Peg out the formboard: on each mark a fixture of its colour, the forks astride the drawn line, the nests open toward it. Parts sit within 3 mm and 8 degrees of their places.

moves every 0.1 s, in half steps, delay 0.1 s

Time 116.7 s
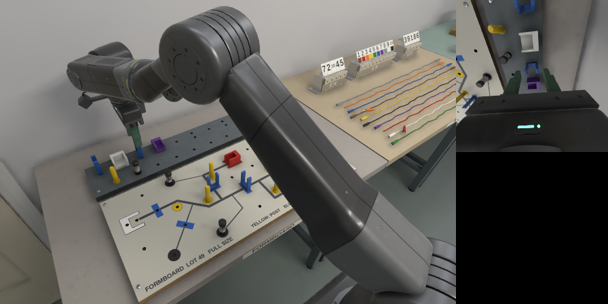C543 R435631401500600500445500584046e495539338

hold
hold
hold
R504498500
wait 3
R504526500
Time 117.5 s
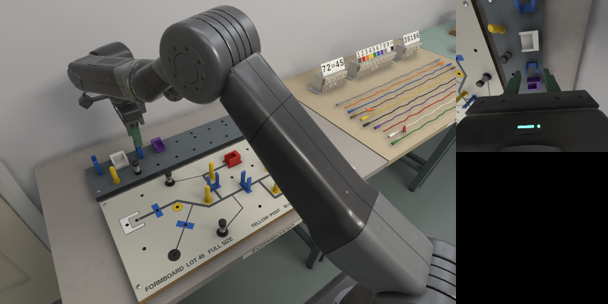C543 R435631401500600500445500584046e495538338

R504552502
R504554502
R502534500
R504516498
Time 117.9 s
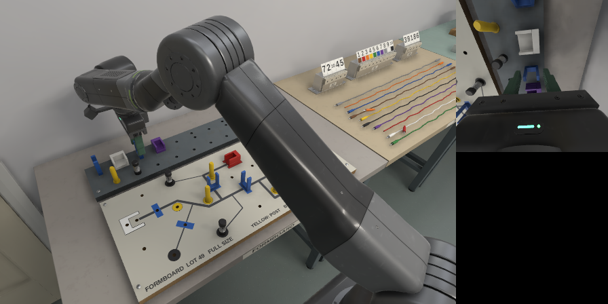C543 R435641401500600500445500584046e493542339

hold
hold
R502498500500500500460
R502498500500500500460
R502498500500500500460
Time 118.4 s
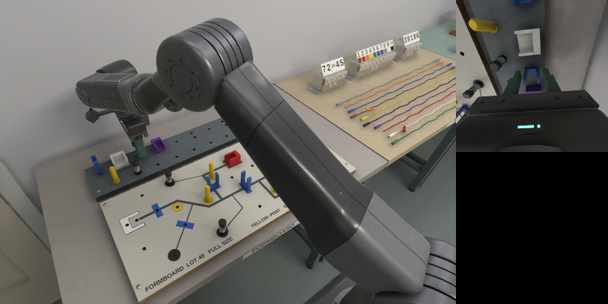C543 R435642401500600500445500584038e493543340

R502498498500500500462
hold
hold
R502494500
R502478500
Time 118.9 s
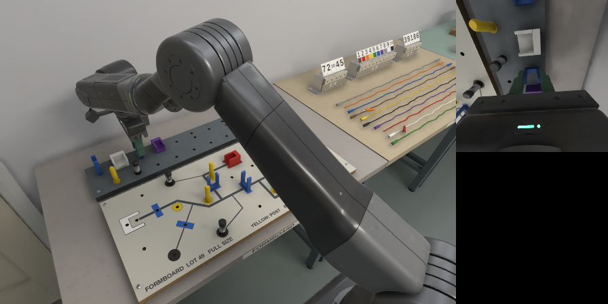C543 R435642401500600500445500584031e493543339

R504456498
R510430484
R518416464
R528428438
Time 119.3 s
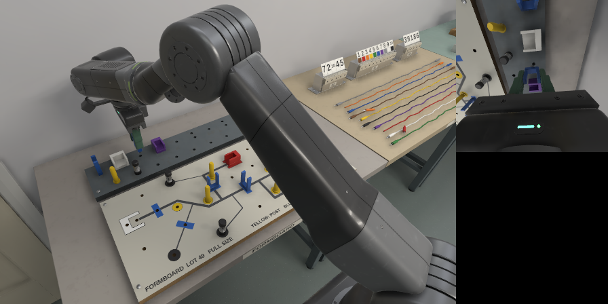C543 R437629397500600500445500584031e497534335

R538452416
R544472404
R546486402
R546498402500498500500
